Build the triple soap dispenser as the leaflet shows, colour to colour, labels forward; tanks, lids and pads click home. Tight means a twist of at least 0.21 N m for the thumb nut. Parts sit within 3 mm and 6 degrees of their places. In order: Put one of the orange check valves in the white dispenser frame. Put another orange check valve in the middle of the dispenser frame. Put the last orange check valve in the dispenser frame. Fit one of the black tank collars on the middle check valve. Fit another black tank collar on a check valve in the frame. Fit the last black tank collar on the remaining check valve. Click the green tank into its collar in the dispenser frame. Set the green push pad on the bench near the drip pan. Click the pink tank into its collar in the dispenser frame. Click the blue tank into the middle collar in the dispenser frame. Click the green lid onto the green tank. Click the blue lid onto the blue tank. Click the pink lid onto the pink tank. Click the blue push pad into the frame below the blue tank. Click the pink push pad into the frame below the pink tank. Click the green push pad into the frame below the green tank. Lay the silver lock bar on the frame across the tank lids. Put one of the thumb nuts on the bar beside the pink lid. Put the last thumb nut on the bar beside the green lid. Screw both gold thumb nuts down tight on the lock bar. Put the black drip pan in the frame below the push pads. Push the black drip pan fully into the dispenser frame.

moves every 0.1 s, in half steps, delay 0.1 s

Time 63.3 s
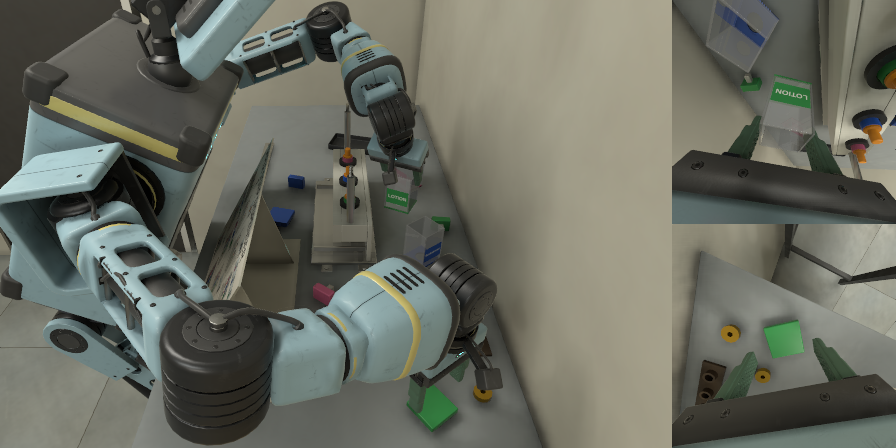C537 R538659352500600500419500441078e474589313 L535634469525587543414499552057e497568516

L457434484501558503500e471456539
L451440482501558503500e471462539
L444448480500558500500e473470539
L435460479500558500500e475478538
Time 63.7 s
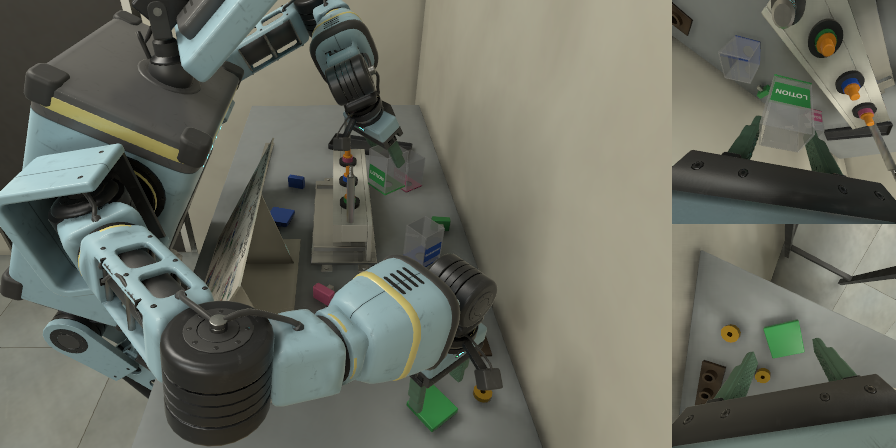C537 R538660352500600500419500441078e474589313 L527621466540587530441499581057e491559525

L432476478499556502500e478486535
L437498480499552502500
R500500500 L449514483500544500500
L470526490500528500500
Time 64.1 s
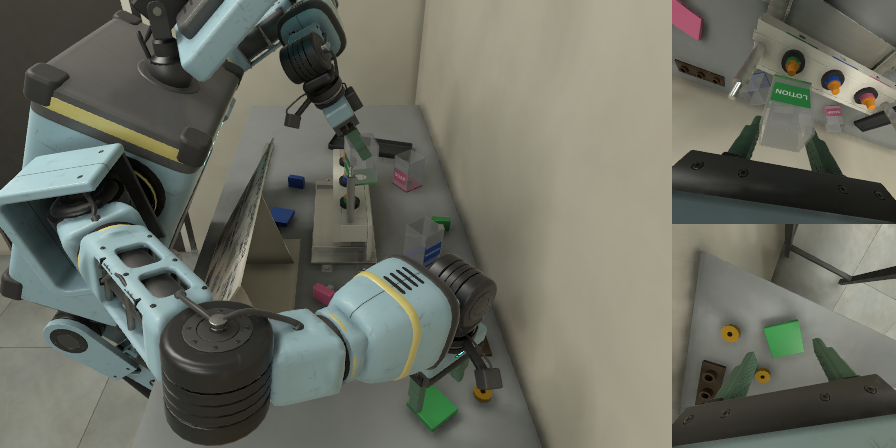C537 R538659352500600500419500441078e474589313 L511614461549587508487499599057e487556533

L489532494499514502500
L499532497499506502500
L500526500
L498514499
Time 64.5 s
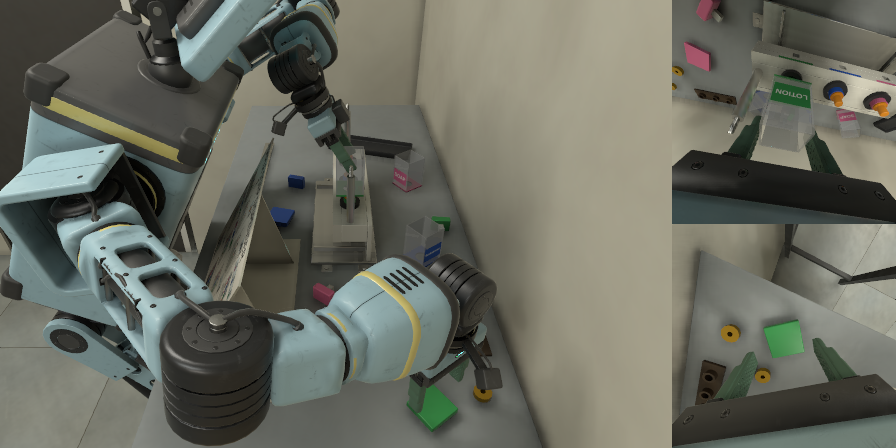C537 R538659352500600500419500441078e474589313 L507620459549587500501499600057e488560535

hold
L500500500
hold
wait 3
L496502501500500494500
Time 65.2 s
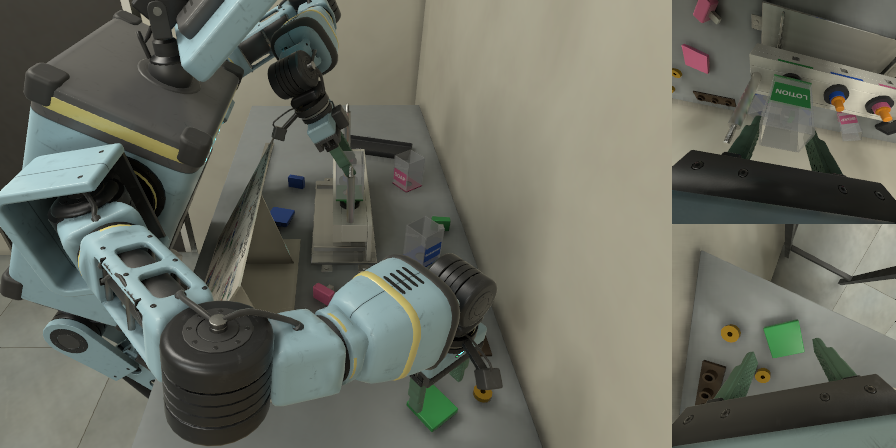C537 R538659352500600500419500441078e474589313 L507622459549587500501499600057e488561535

L493506502500500487500
L491506501501498485500
L490506499500498487500
L494506498
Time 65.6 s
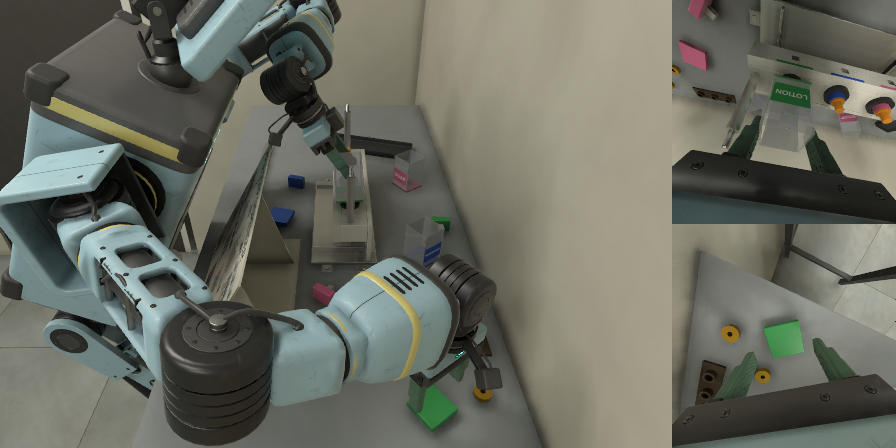C537 R538659352500600500419500441078e474589313 L506623460555583500501499600057e489560534

L500506500
L504506501500500500500
L506504500
L506502500501500504500
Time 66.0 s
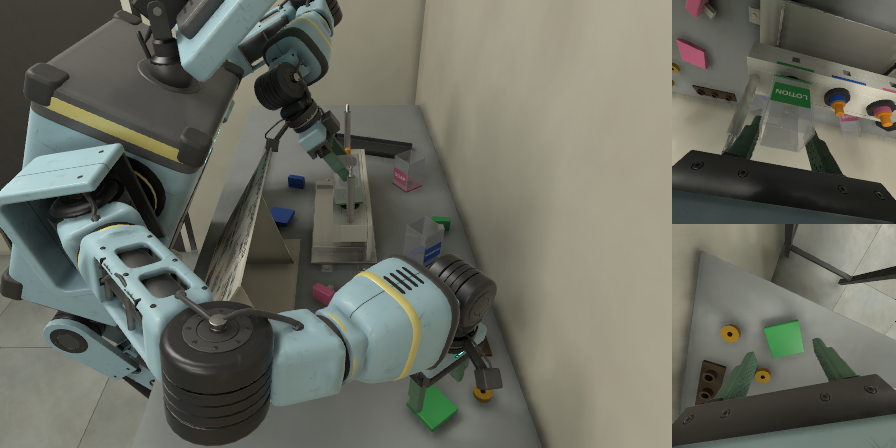C537 R538659352500600500419500441078e474589313 L505625459558582500500499600057e489561533

L506502500499500510500
L506504500498500512500
L506506500500500513500e498502506
hold
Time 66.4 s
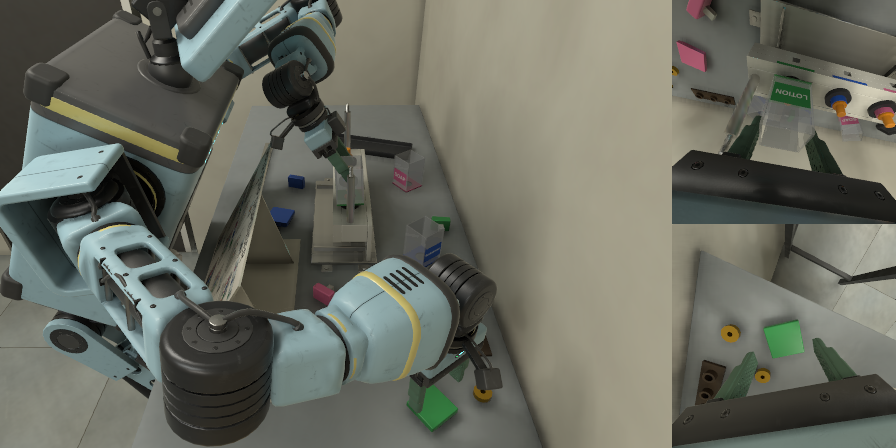C537 R538659352500600500419500441078e474589313 L507625459553585500500500600057e489562534

L501502498499500502500
hold
L500500500
L500502500
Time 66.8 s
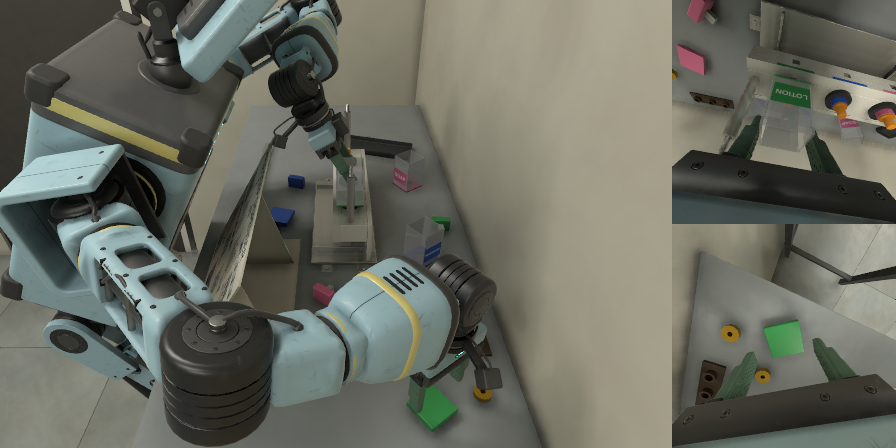C537 R538659352500600500419500441078e474589313 L507626459550587500500500600057e489562534

L500512500501500503500
L500524500
L498532499
L498540499
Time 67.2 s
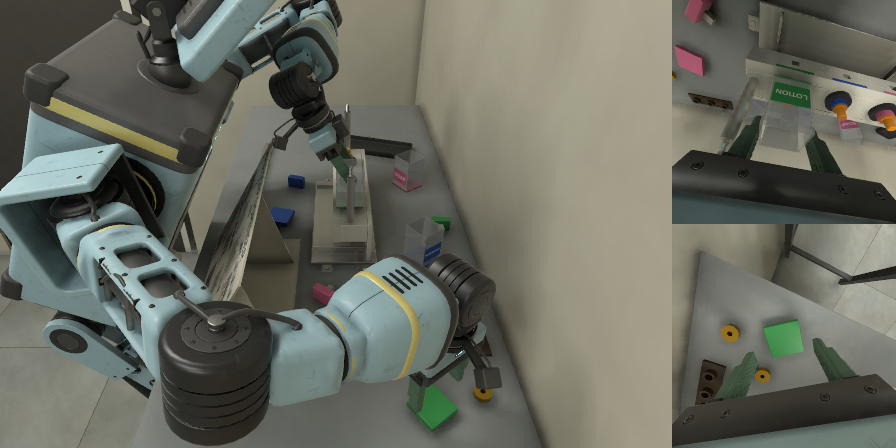C537 R538659352500600500419500441078e474589313 L507627459550587500500499600057e490563534

L498542499501502504500
L498540499
L498530499
L499518497501502504500
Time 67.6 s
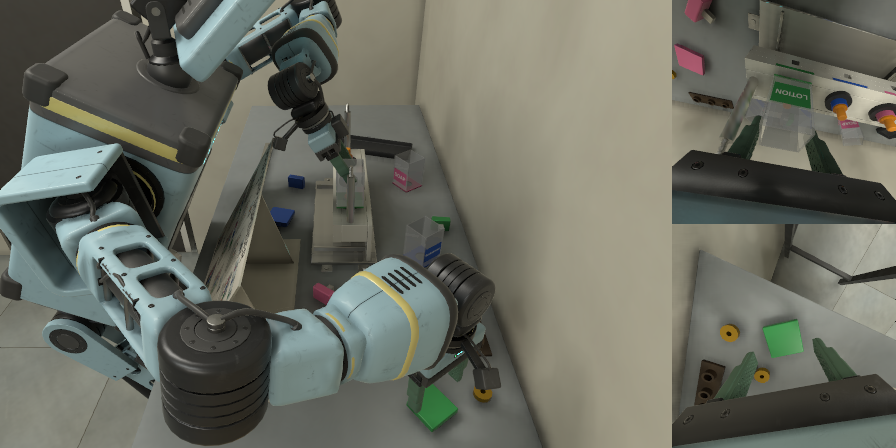C537 R538660352500600500419500441078e474589313 L507627459550586500500500600057e490563534

L499506497
L499498497
L499496497501502503500
L499494497
hold
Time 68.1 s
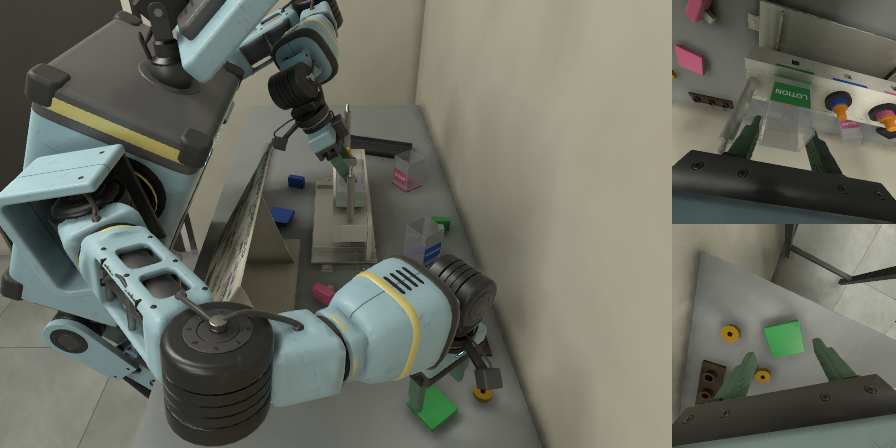C537 R538659352500600500419500441078e474589313 L507627459550586500500500600057e490563534

hold
L499498497501502503511
hold
L498502499501500503500
L499502502
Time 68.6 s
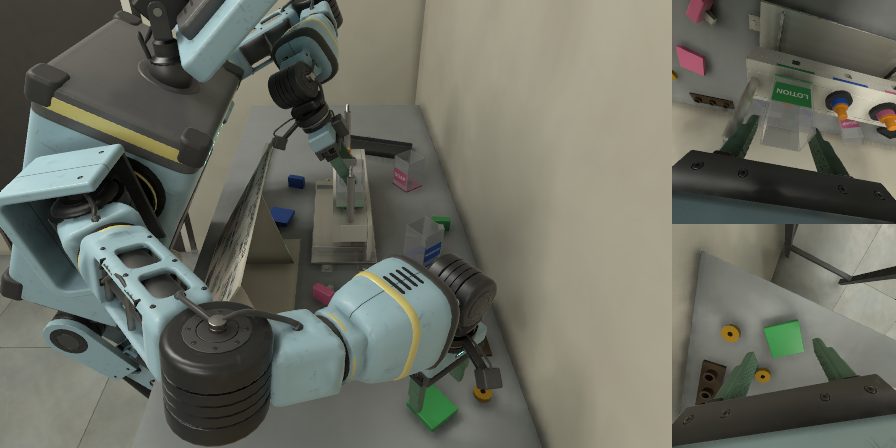C537 R538659352500600500419500441078e473589313 L507627459550587500501499600068e490563534

L499500502
L500494500
L500480500
L502464501500498500500e488478505
